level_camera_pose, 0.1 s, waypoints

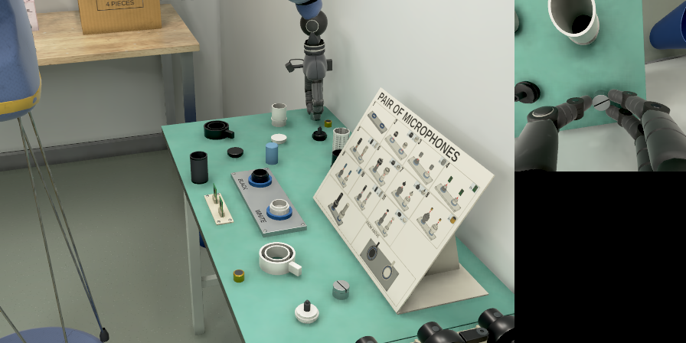R 173 747 1743, 6 100 -1, -3 2 100, 24, tips 0 -25 177, 15 22 178, -15 21 178. Base. Camera 1576, 0 48 88, 100 0 0
R543687686506600499497502600024t500500500i500500500m500500500 B500500500

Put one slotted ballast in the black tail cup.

R543684686506600499497502600008t500508498i500493499m500496498 B500501500
